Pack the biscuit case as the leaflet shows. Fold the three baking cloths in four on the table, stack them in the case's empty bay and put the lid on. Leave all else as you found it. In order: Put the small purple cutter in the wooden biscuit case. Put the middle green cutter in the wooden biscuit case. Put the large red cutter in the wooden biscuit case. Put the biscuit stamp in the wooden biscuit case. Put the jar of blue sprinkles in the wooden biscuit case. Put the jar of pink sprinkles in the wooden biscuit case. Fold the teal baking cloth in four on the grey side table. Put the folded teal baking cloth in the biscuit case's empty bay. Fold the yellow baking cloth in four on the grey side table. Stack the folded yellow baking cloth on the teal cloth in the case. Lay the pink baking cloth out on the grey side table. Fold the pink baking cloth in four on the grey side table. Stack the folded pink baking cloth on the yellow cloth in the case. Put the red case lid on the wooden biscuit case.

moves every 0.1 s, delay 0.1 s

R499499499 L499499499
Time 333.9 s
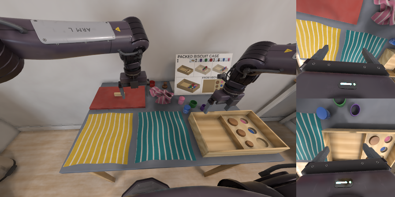C545 R587603330500600500599500516110e611509262 L484588343500600500599500515110e434511285 E491544

E490502
L499500498 E466506
E439510
E424512
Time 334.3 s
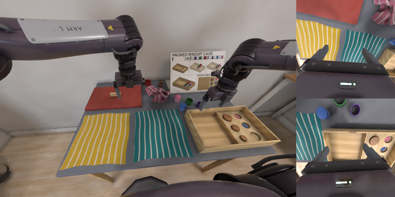C546 R579602337500600500597500523110e608509271 L475588341500600500597500523110e430510280 E487545

E430512
E454508
hold
hold
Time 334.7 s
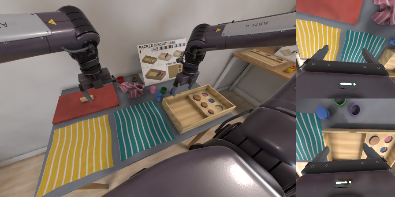C548 R547601355500600500587500549110e593508299 L446587331500600500587500548110e419509260 E471548

R500499498
hold
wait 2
R499500504500500500460
R499501511500500500460
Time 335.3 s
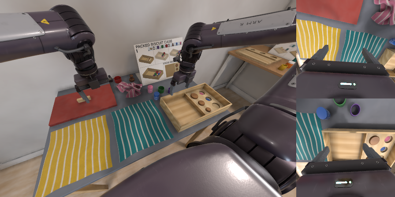C549 R545601355500600500587500550110e592508301 L444587330500600500587500550110e419509259 E470548

R498503521500500500460
R497505529
R496507533
R496510534501500500460
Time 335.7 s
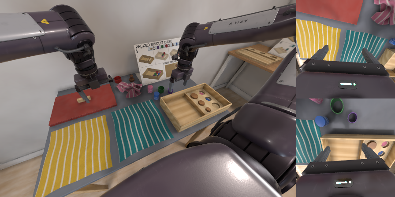C549 R545603365500600499587501550096e586507306 L444587330500600500587500550110e419509259 E470548

R496515532
R496520528
R497521523
R497520518
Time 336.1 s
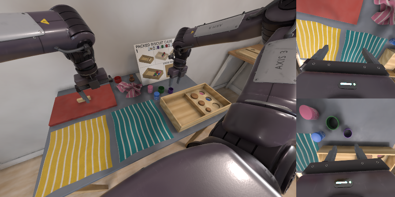C549 R543610379500600499587500550056e576510316 L444587330500600500587500550110e419509259 E470548

R498514511
R498508505
R499503501501500500500
hold
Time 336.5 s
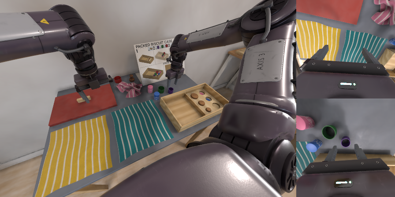C549 R542617385500600499587500550056e572514321 L444587330500600500587500550110e419509259 E470548

hold
hold
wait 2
R500498498
R500497497
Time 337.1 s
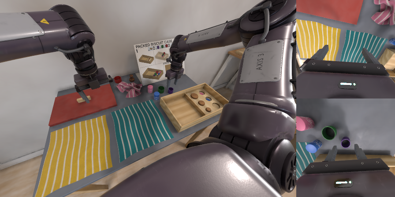C549 R542617385500600500587500550056e572515321 L444587330500600500587500550110e419509259 E470548

hold
hold
hold
R500503499
R500507499
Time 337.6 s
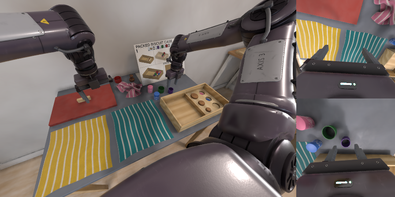C549 R542617385500600500587500550056e572514321 L444587330500600500587500550110e419509259 E470548

R500514499
R500520499
R500521500
R500518500
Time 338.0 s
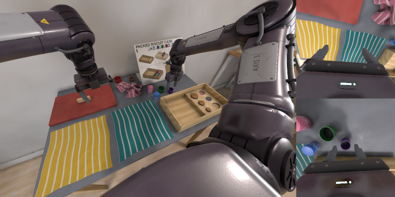C549 R542623385500600500587500550056e571517323 L444587330500600500587500550110e419509259 E470548

R500513499
R500507499
R500502499
hold
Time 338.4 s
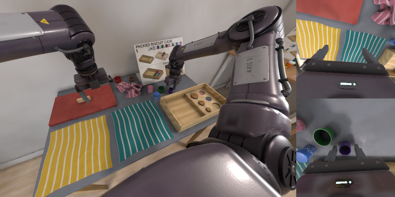C549 R542630385500600500587500550056e571521325 L444587330500600500587500550110e419509259 E470548

hold
R500499498500500500497
hold
hold
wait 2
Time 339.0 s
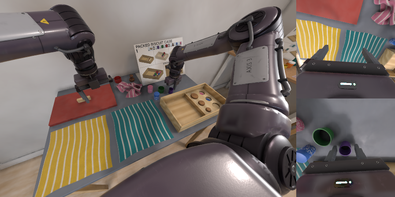C549 R542630385500600500587500550056e571521325 L444587330500600500587500550110e419509259 E470548

R499499499501500500497
hold
R500498498500500500497
hold
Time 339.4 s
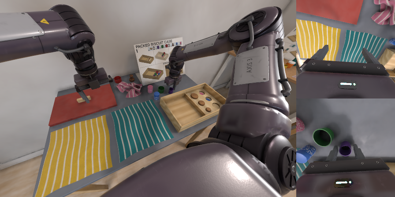C549 R542630386500600501587500550047e571521325 L444587330500600500587500550110e419509259 E470548

R500499499500500500497
hold
R500499498500500500497
hold
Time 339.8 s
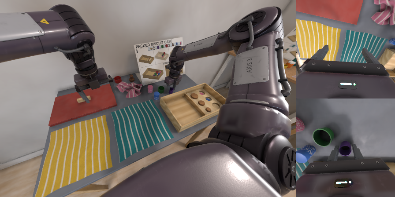C549 R542630386500600500587500550041e571521325 L444587330500600500587500550110e419509259 E470548

R500499499500500500497
hold
R499499499500500500497
R500498498
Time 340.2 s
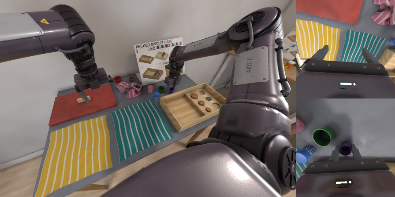C549 R542630386500600500587500550037e571521325 L444587330500600500587500550110e419509259 E470548

R500498498500500500497
hold
hold
R500493499
R500485499
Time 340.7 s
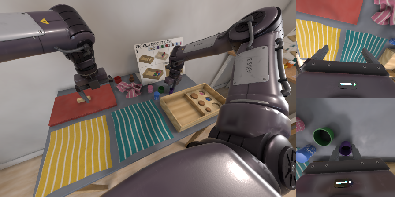C549 R542630385500600500587500550037e571521325 L444587330500600500587500550110e419509259 E470548

R500473498
R500464497
R503459495
R508460492e503481486
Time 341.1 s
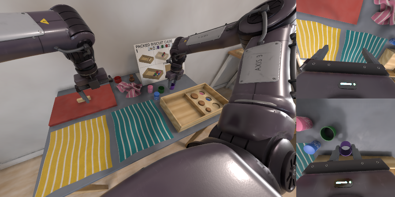C549 R542618385500600500587500550037e572516322 L444587330500600500587500550110e419509259 E470548

R517469484
R525481476500500499500
R530491472
R532496471
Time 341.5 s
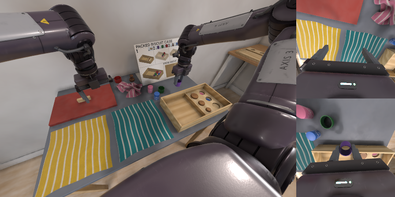C549 R551606378500600500587500550037e580509313 L444587330500600500587500550110e419509259 E470548

R532499470
R531500470e526502475
R531499470e523501474
R531498470e521500473
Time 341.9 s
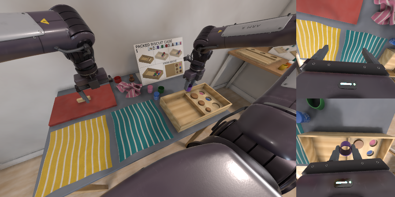C549 R565606365500600500587500550037e593510301 L444587330500600500587500550110e418509259 E470548

R531499471e517498472
R532499471e513496470
R532499471e509494469
R532499470e506492470
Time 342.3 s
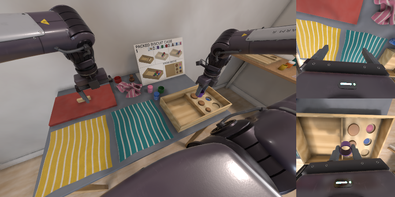C549 R579606353500600500587500550037e602509287 L444587330500600500587500550110e418509259 E470548

R531502470e504493472
R529508473e503495477
R520517481
R510523490
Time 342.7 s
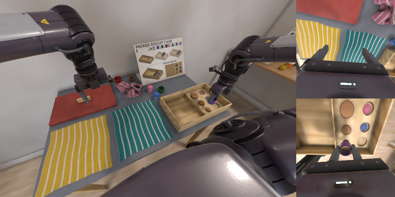C549 R592609342500600500587500550037e604506274 L444587330500600500587500550110e418510259 E470548

R503520496
R500512499
R499505499
hold
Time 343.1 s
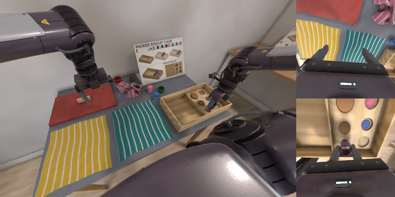C549 R593617340500600500587500550037e606509275 L444587330500600500587500550110e418510259 E470548

hold
hold
R500501499
R499503498
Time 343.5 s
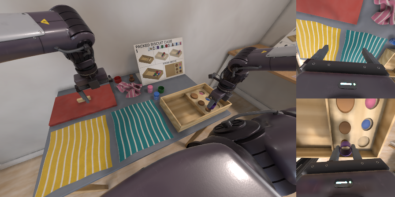C549 R593617340500600500587500550037e606509275 L444587330500600500587500550110e418510259 E470548

R498506497
R498507497
R499507498
R499506498
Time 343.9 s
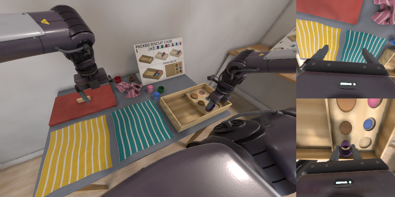C549 R593620340500600500587500550037e606510276 L444587330500600500587500550110e418510259 E470548

R500505499
R500505499
R500505499
R500504498
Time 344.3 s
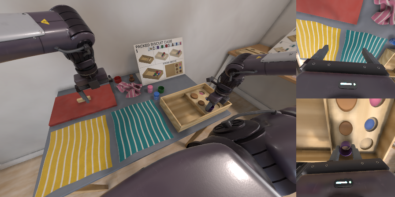C549 R593623340500600500587500550037e607511277 L444587330500600500587500550110e418510259 E470548

R500502498
hold
R499500499
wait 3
R500501498
R500502498
R500503498
R500504499
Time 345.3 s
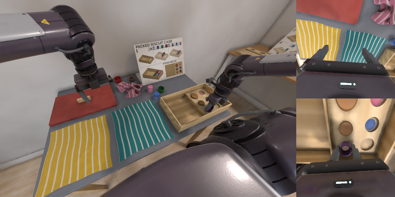C549 R593624340500600500587500550037e607512278 L444587330500600500587500550110e419510260 E470548

hold
hold
R500502498
R500500498500500500515
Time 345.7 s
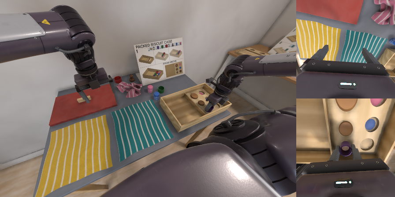C549 R593624340500600500587500550037e607512279 L444587330500600500587500550110e419510260 E470548

hold
hold
hold
hold
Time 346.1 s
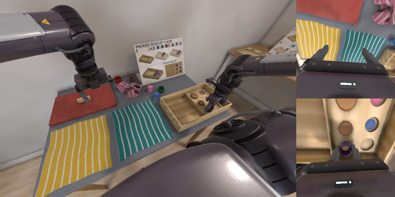C549 R593624340500600500587500550037e607512278 L444587330500600500587500550110e419510259 E470548

R499499499
hold
hold
hold
R500493499
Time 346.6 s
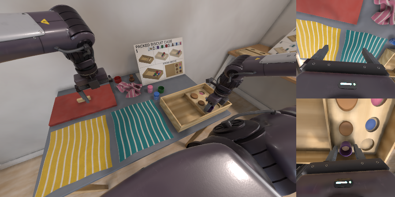C549 R593624340500600500587500550052e607512278 L444587330500600500587500550110e418509259 E470548

R500485499
R499473499
R496466501
R486468508
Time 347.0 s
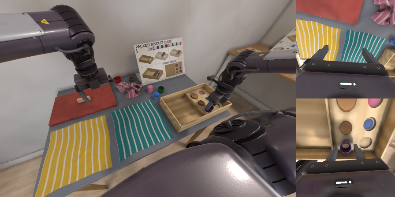C549 R592618340500600500587500550052e606510275 L444587330500600500587500550110e418509259 E470548

R476476516500500500514
R469487521e495503525
R466496523
R465499523
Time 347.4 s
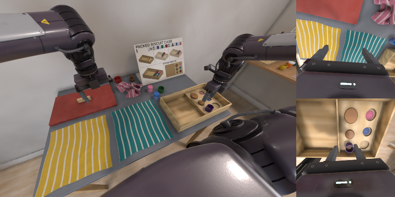C549 R583607346500600500587500550052e604508279 L444587330500600500587500550110e419510260 E470548

R465499523
R465499522
R465499522e483504534
R465499523e477499533
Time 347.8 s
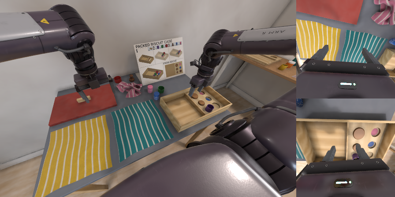C549 R568607357500600500587500550066e601512294 L444587330500600500587500550110e418509259 E470548

R465499524e472496531
R464499524
R464499523
R465499523
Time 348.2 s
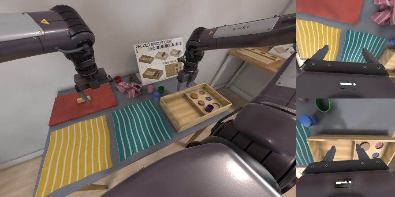C549 R553607368501600500587500550066e589511307 L444587330500600500587500550110e419509259 E470548

R465499522
R465499522
R465500523e466508523
R467505522e467513523
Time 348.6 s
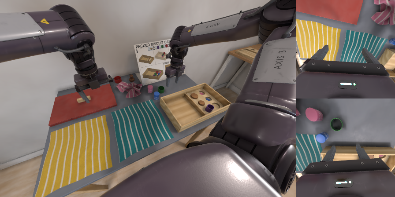C549 R537607378501600500587500550066e574510317 L444587330500600500587500550110e419509259 E470548

R470512520
R480520512
R491525504
R499520500
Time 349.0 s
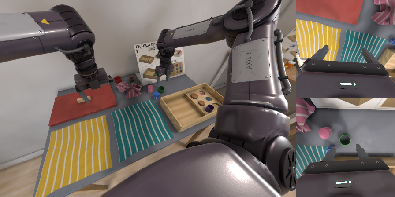C549 R525613387501600500587500550066e562515325 L444587330500600500587500550110e419509259 E470548

R501512499
R500505498
hold
hold
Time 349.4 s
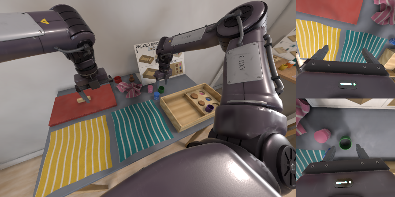C549 R524620387500600500587500550066e561519327 L444587330500600500587500550110e419509259 E470548

hold
R501502499
R501505499
R500510499
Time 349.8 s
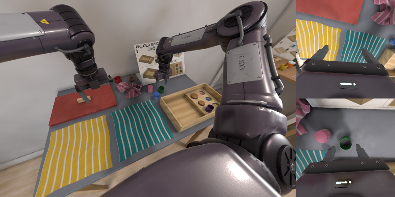C549 R525620387500600500587500550066e561519327 L444587330500600500587500550110e419509259 E470548

R500515499
R500516499
R500513499
R500509499
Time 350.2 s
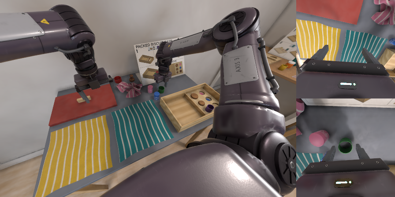C549 R525627388500600500587500550066e561522328 L444587330500600500587500550110e419509259 E470548

R500505498
hold
hold
R500499499
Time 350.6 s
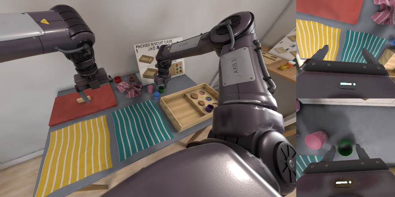C549 R525630388500600500587500550066e560523329 L444587330500600500587500550110e419509259 E470548

hold
R500499499500500500497
hold
R500499498
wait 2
R500499499500500500497
